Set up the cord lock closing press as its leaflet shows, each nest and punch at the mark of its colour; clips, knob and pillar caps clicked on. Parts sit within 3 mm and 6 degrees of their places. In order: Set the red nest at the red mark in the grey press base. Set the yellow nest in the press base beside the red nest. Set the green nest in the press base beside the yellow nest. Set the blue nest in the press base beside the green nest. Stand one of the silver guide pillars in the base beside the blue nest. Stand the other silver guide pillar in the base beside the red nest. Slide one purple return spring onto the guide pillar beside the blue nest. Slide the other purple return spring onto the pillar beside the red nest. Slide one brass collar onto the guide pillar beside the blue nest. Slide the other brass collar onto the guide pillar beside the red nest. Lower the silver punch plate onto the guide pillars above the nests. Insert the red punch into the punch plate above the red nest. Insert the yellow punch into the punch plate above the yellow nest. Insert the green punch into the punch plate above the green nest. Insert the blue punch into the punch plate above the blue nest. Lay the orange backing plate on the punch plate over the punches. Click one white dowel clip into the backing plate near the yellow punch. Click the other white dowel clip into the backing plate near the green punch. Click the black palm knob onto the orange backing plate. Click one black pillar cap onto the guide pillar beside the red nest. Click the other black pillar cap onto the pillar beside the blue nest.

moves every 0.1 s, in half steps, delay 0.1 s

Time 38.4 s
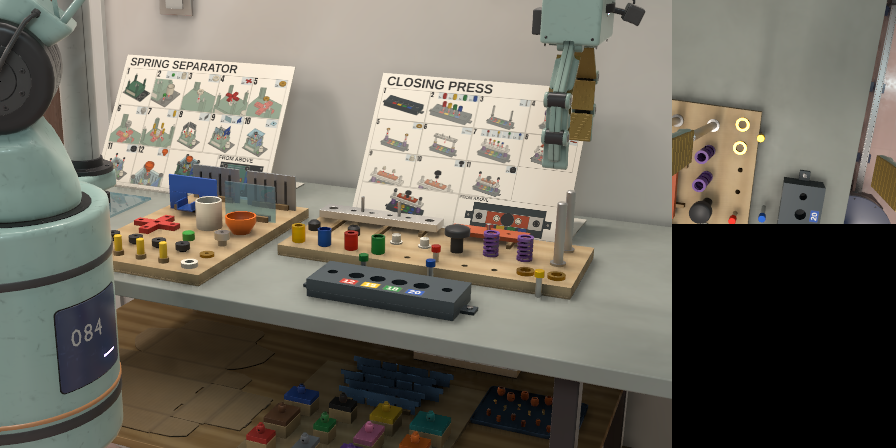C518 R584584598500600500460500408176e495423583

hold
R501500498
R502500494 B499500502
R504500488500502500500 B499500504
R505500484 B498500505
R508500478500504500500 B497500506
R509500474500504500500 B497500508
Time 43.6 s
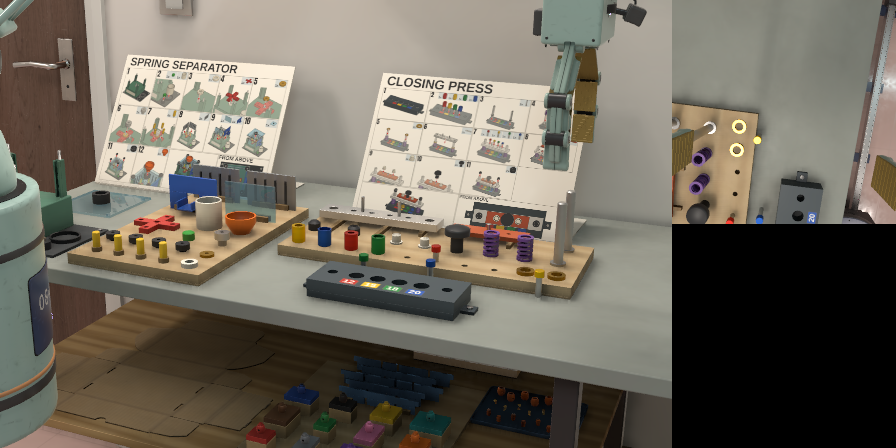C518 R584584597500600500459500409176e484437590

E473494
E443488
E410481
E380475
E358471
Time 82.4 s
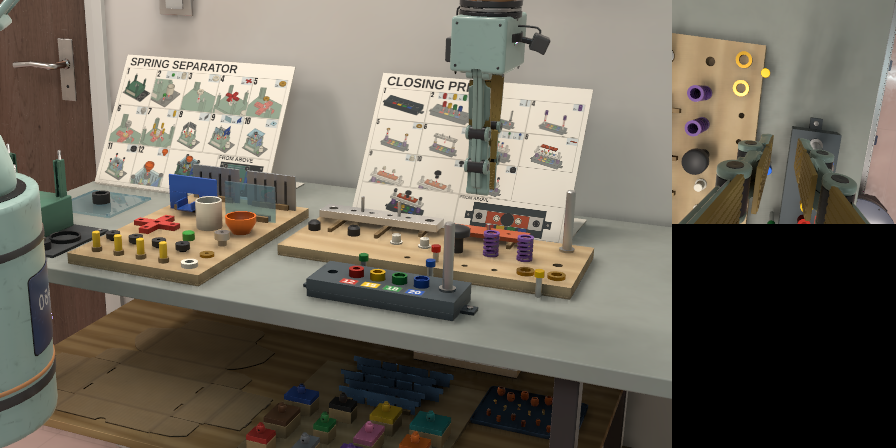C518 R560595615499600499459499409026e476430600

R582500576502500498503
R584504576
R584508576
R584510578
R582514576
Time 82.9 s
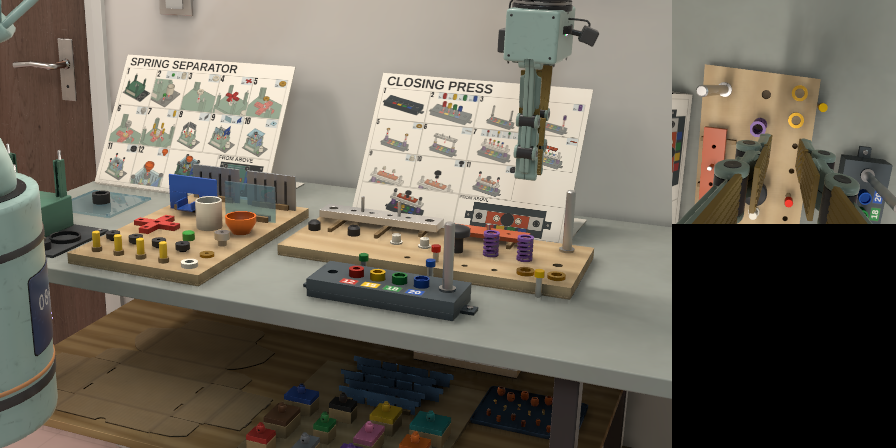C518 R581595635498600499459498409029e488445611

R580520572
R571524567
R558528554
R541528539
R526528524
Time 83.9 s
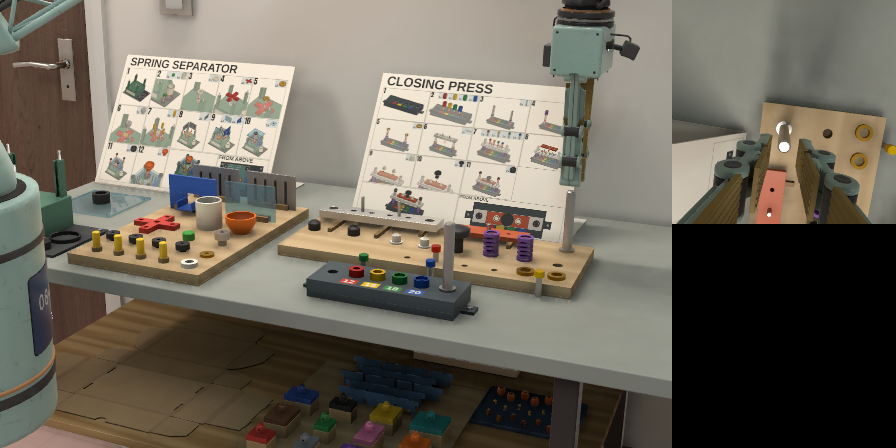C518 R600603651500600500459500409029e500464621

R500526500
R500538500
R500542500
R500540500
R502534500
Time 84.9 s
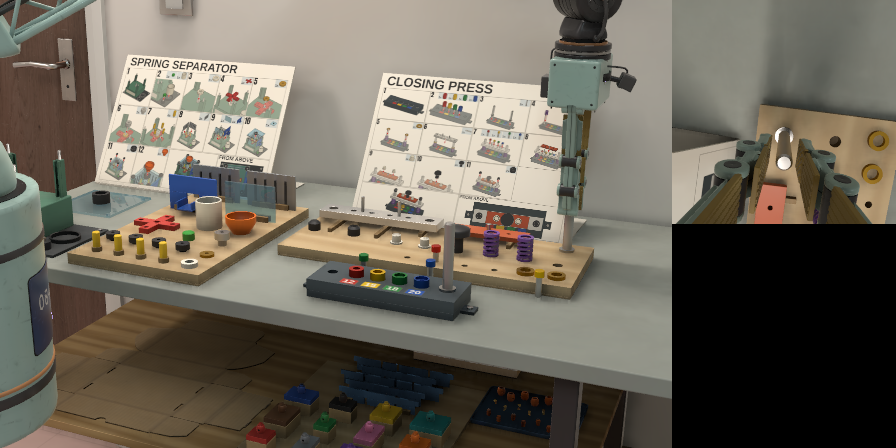C518 R600616651500600500459500409029e503470622

R500500500500500500479
hold
hold
hold
hold
hold
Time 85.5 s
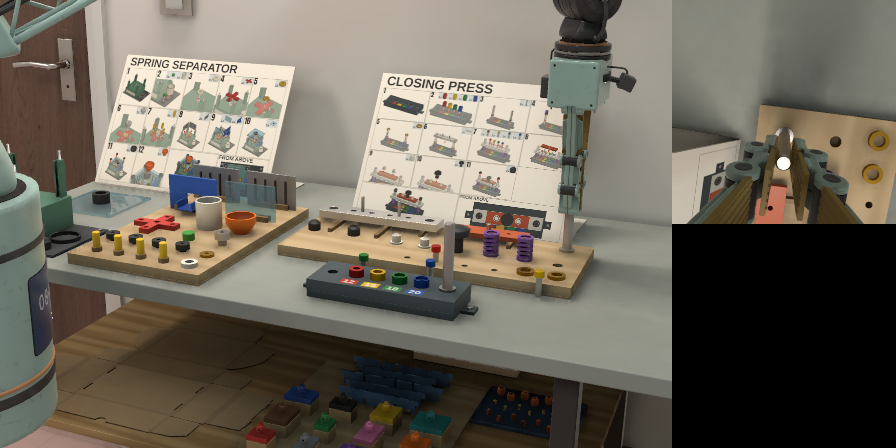C518 R600616651500600500459500409015e503470622

R500496500
R500480500
R500460498
R494434496
R484420495
R451426484
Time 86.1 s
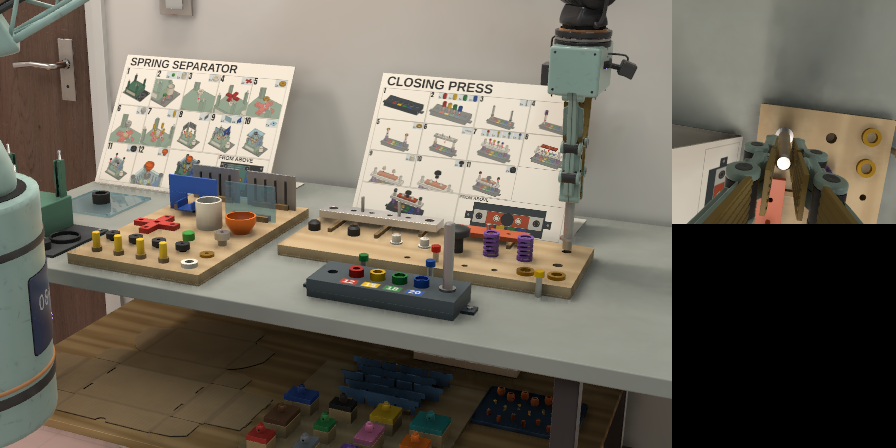C518 R599606651500600500459500409015e499462621

R418448472
R397468466
R393478466
R391490466
R391494464
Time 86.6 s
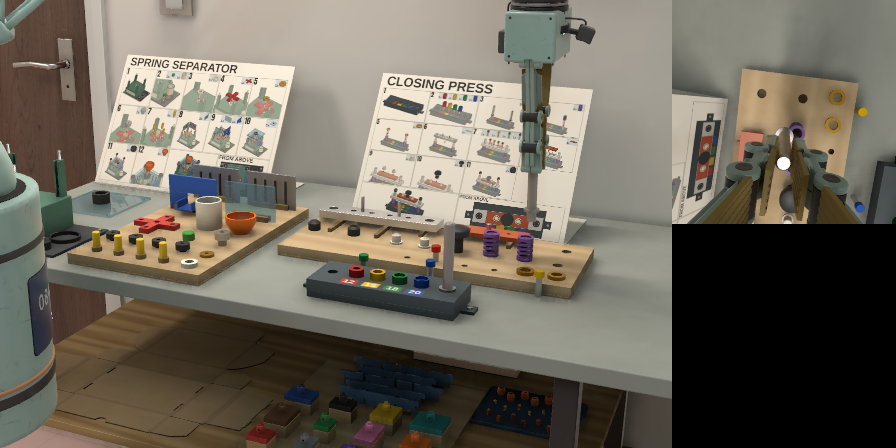C518 R576596644503600501459502409015e481439615

R391498464
R391500464
R391504464
R391504464
R391508464
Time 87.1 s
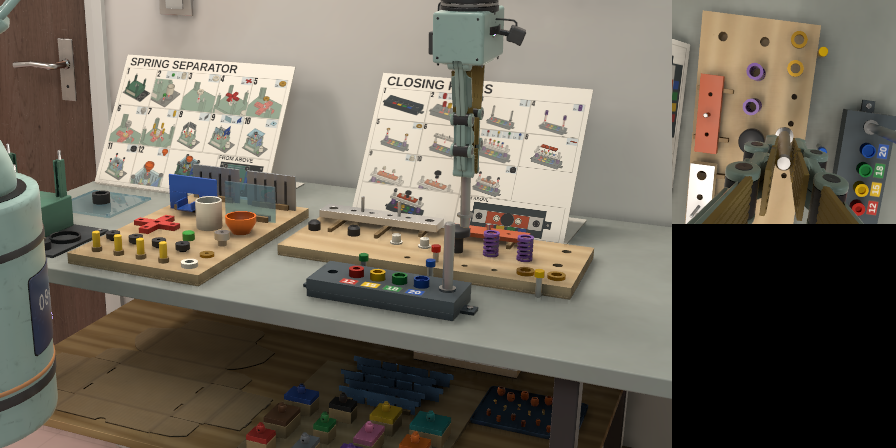C518 R547596634502600501459502409015e466424610

R391510464
R393512464
R393514466
R395518468
R399522468
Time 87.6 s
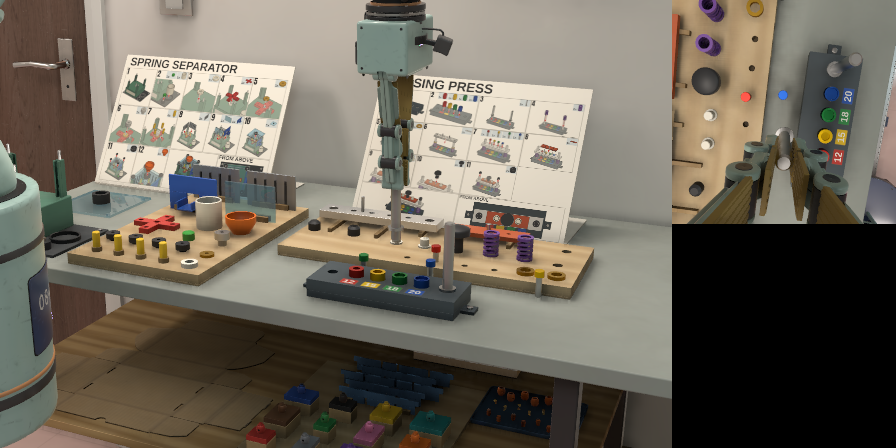C518 R518599625502600501459502409015e455415606

R414524470
R430526477
R455524485
R477520492
R492512497
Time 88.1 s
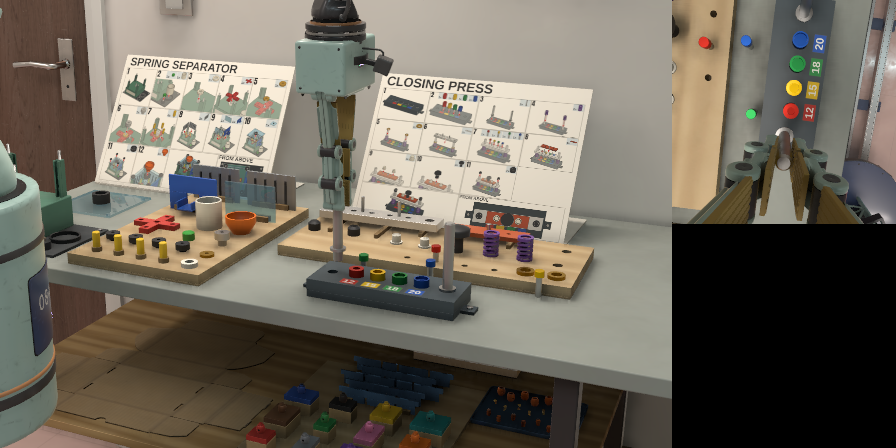C518 R500606619501600500459501409015e453414605

hold
hold
hold
R500506502
R500512502
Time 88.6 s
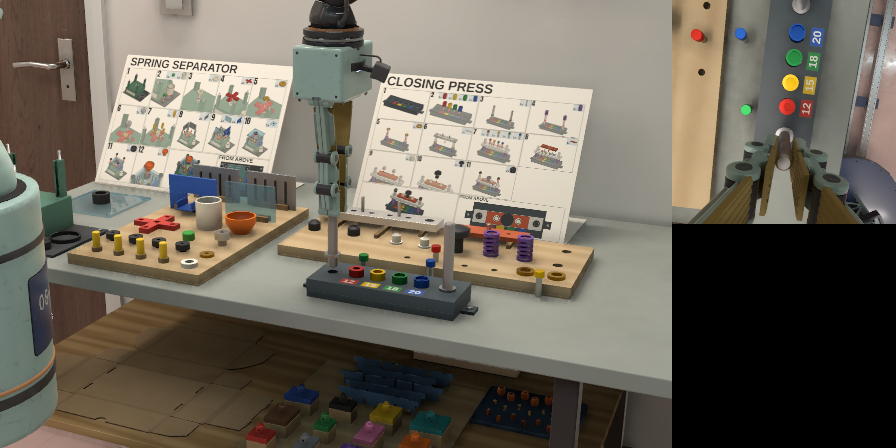C518 R499607619500600500459500409015e454414606

R500516502
R500514500
R500514500
R500514500
R500516500
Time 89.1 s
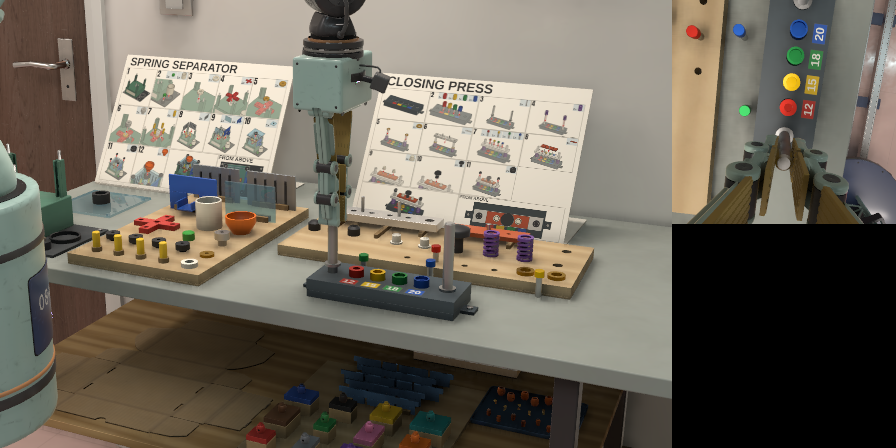C518 R499612619500600500459500409015e458417607

R500514500
R500508500
hold
hold
hold
R500500500500500500511
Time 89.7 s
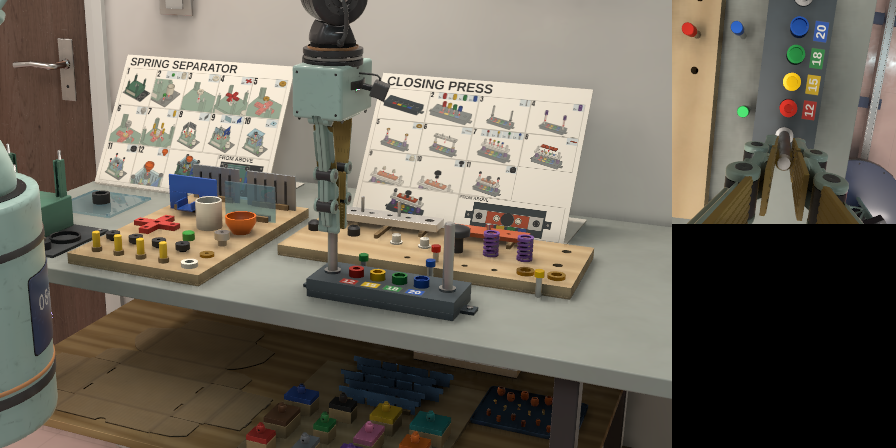C518 R499614619500600500459500409015e460418607

hold
hold
hold
hold
hold
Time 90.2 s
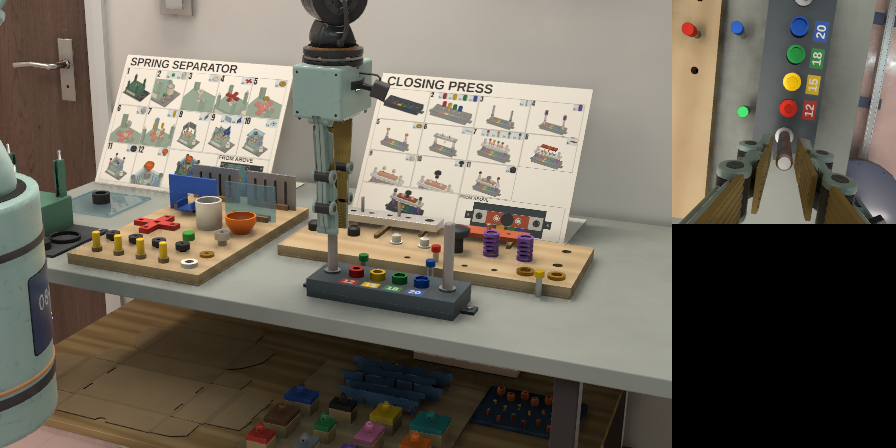C518 R499614619500600500459500409026e460418607

R500498500
R500484500
R500466500
R502444502
R508434503
R539446517
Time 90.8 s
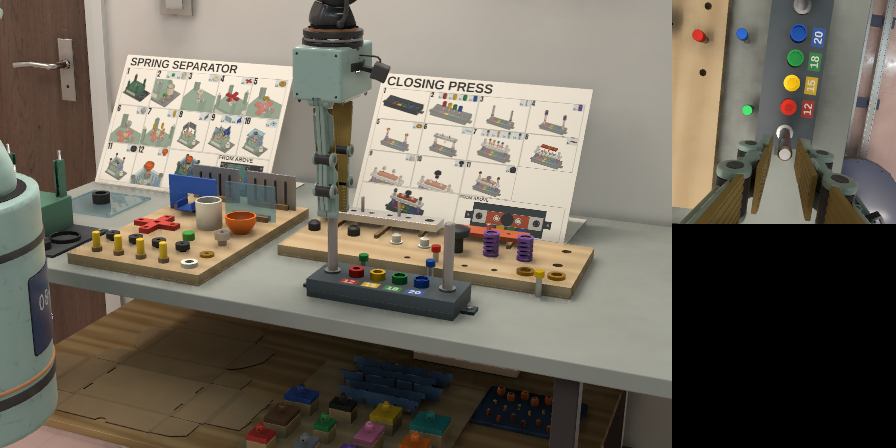C518 R500603619501600500459500409026e451412605

R572470529500500502513
R595498539
R597510541
R599518543500500498500
R602522542
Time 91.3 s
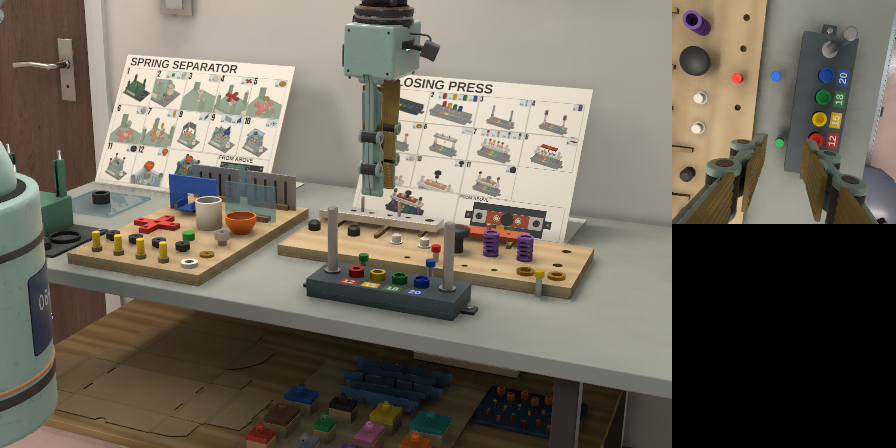C518 R522601629498600499459499409039e460419609

R599526541
R599530543
R597534541
R595536541
R593540539
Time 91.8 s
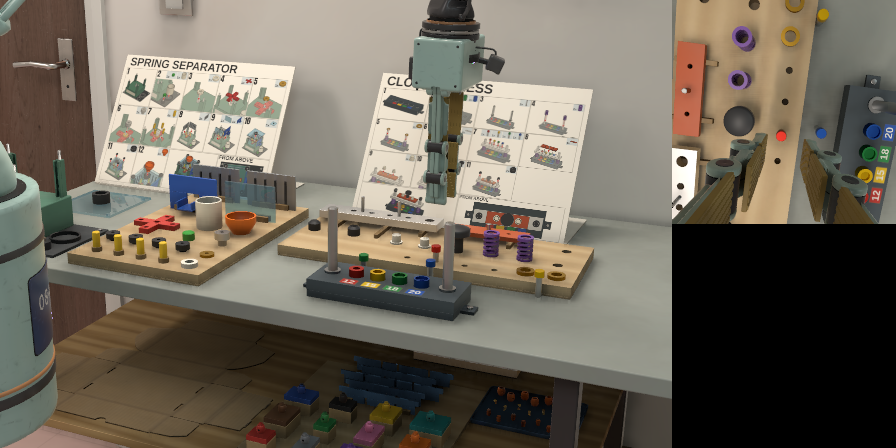C518 R548608639498600499459498409039e477434616

R589544537
R575544530
R556542524
R533534516
R519526509
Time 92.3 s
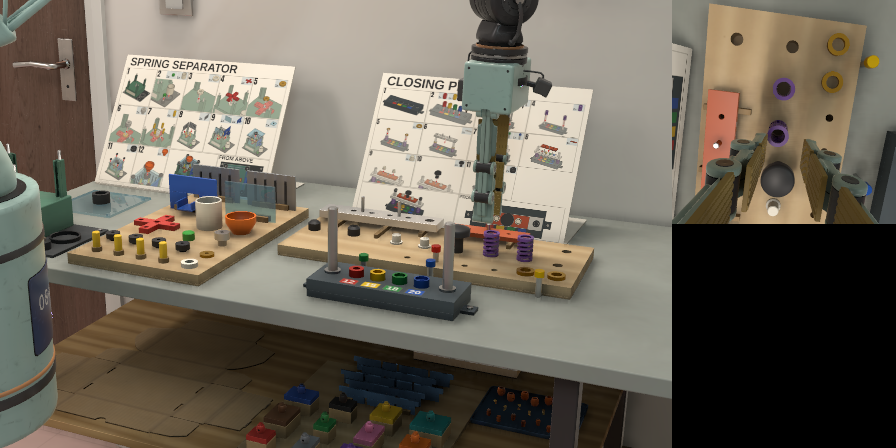C518 R565618646498600499459498409039e489449621

R506516502
hold
R500500500
hold
R500502500
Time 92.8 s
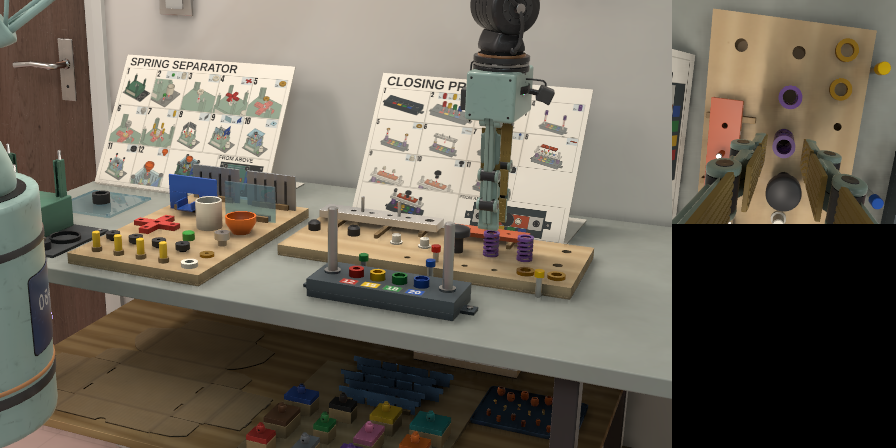C518 R566620647500600500459500409039e489450621

R500512500
R500524500
R500532500
R500530498
R500524500
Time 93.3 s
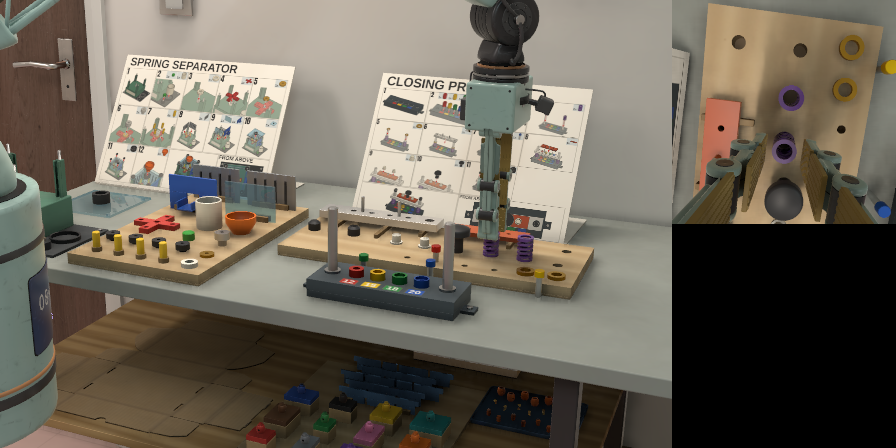C518 R566626647500600500459500409039e492453622

R500516500
R500506500
hold
R500500500500500500478
hold
hold
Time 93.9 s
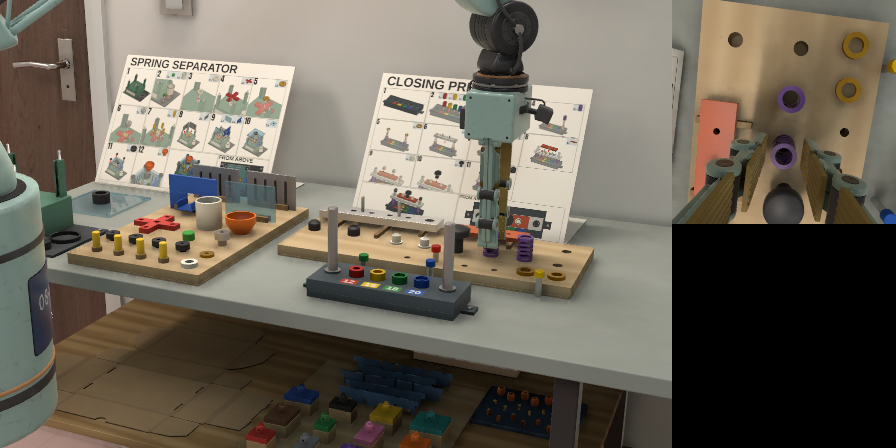C518 R566628647500600500459500409034e493455622

hold
hold
hold
R500498500
R498486496
R495470490
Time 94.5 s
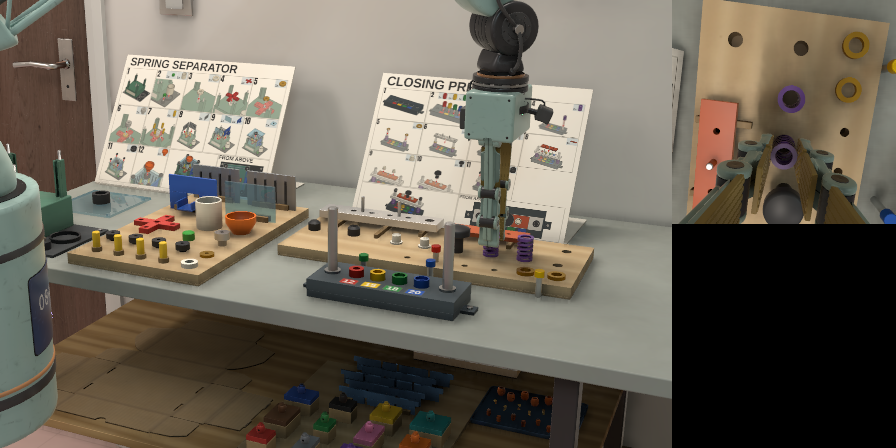C518 R566628647500600500459500409026e492454622

R486448473
R476438454
R469432438
R467436428
R462440423
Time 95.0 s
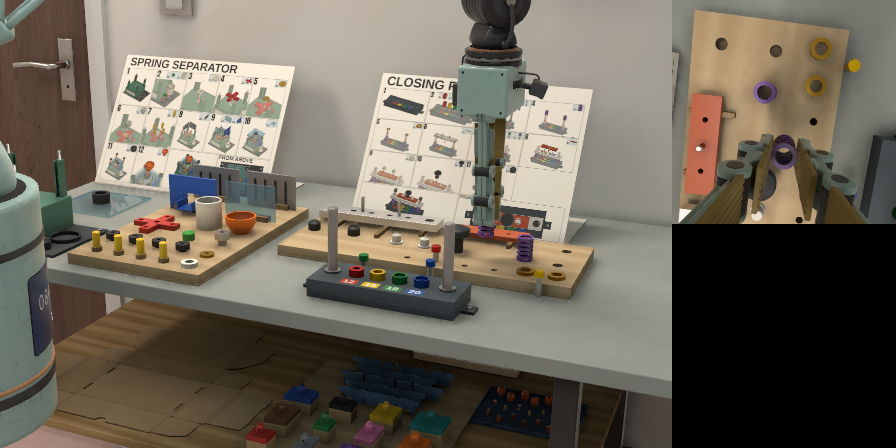C518 R561613636502600501459501409026e483439612

R460442421
R460446419
R460452417
R460458417
R462464419
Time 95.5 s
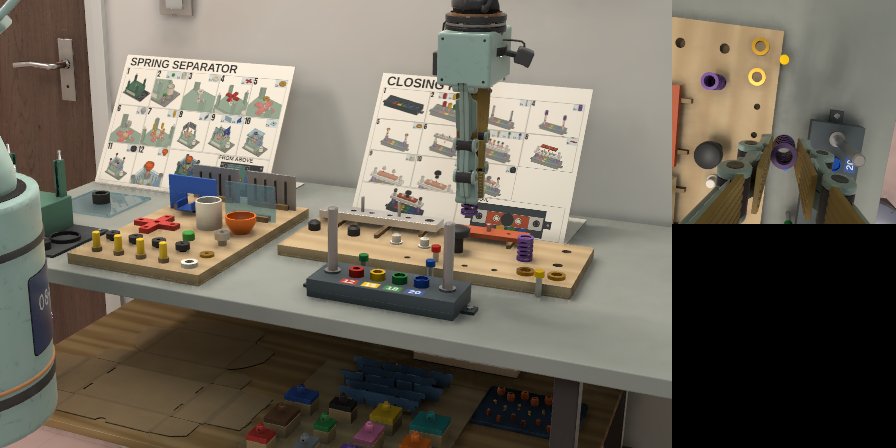C518 R550599615501600501459502409026e471425599

R466476428
R472488442
R483504463
R491512481
R497512492
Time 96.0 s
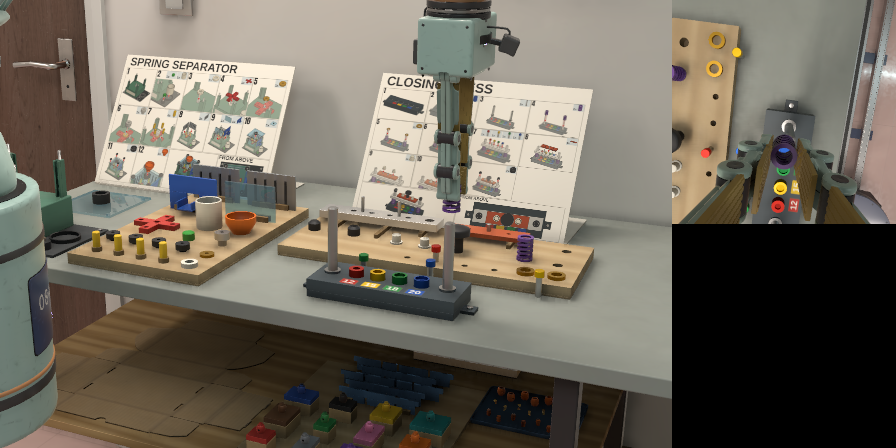C518 R543595600500600501459501409026e467421591

hold
hold
hold
R502506500
R502512500
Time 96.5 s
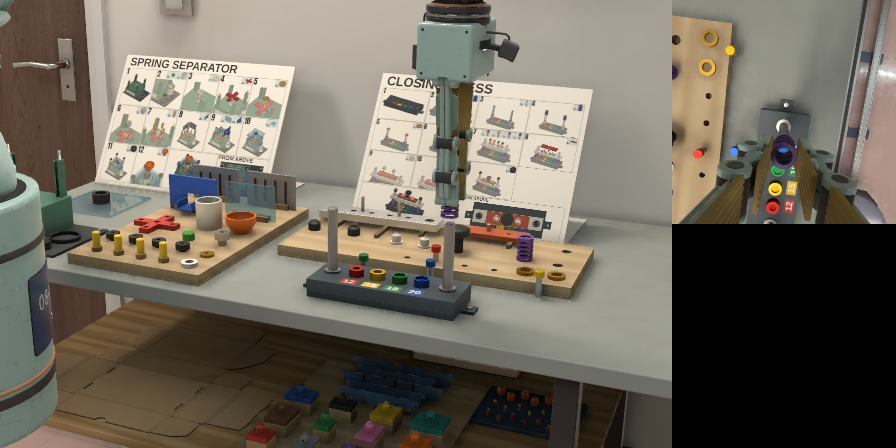C518 R543596599500600500459500409026e467422592

R502518500
R500516500
R498520500
R498524500
R500532500
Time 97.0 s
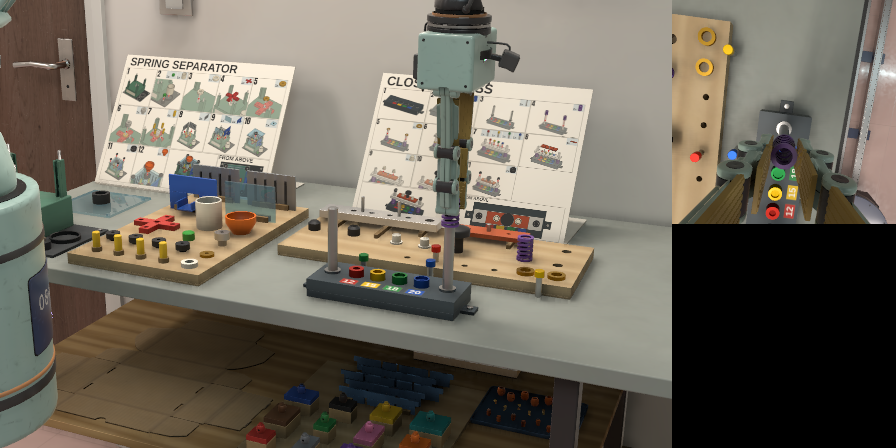C518 R543601599500600500459500409026e471424592

R500538500
R500544500
R500550500
R500550500
R500550500
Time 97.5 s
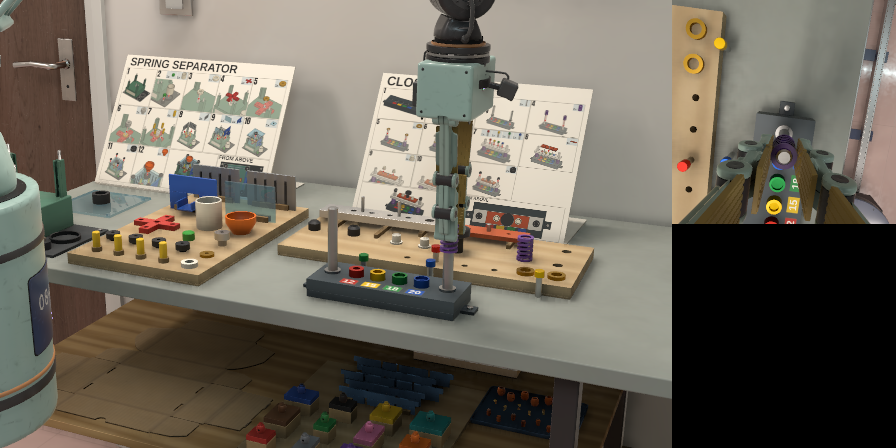C518 R543613599499600500459500409026e478431593

R500546500
R500542500
R500534500
R500524500
R500512500
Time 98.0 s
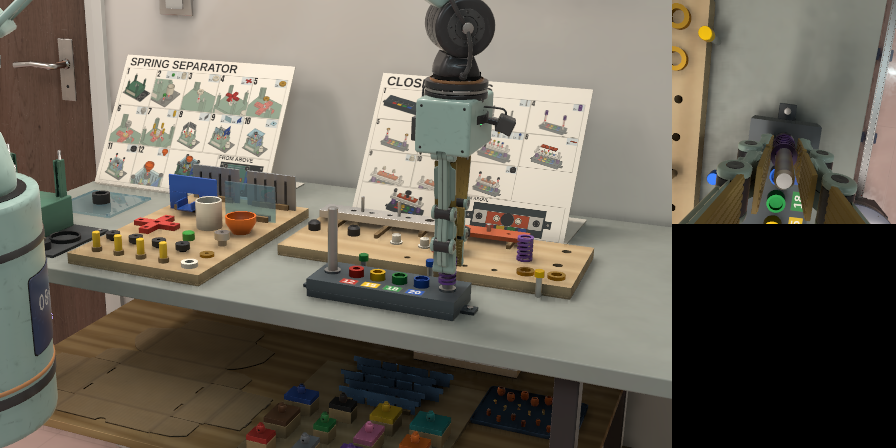C518 R543624600500600500459500409026e484437593

hold
hold
R500500500500500500511
hold
hold
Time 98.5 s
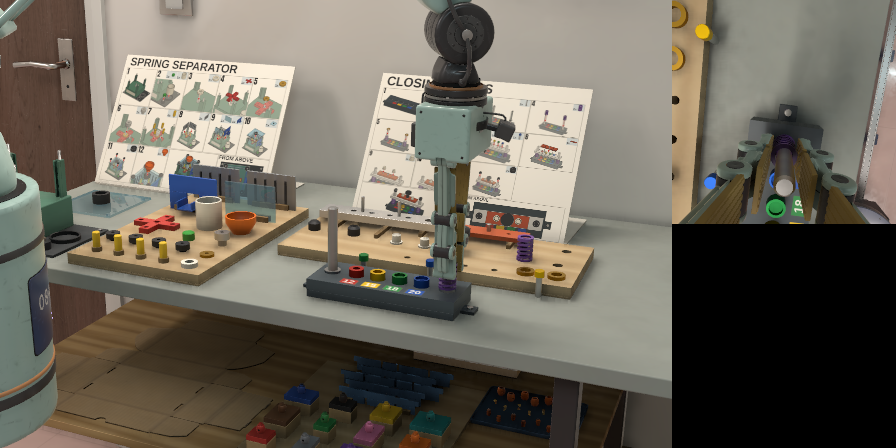C518 R543625600500600500459500409035e485437593

hold
R500498500
R500486500
R500468500
R500440500
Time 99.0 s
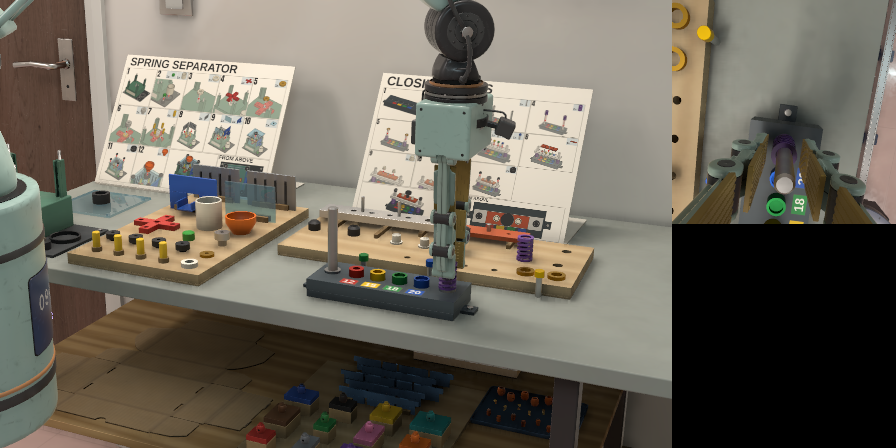C518 R543622600500600500459500409037e483435593

R500418500
R502404502
R509404509
R531424534
R550452556500500502503
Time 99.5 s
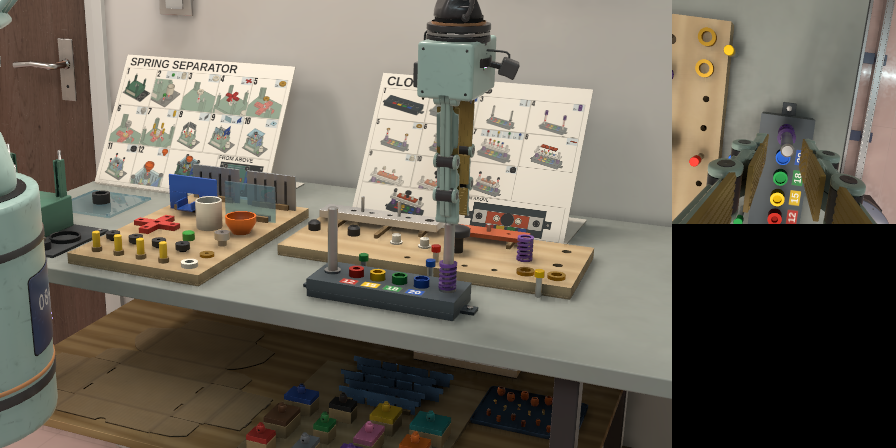C518 R545599602501600500459500409037e470424593

R566490573
R566512577
R568528579
R566536577
R564544573
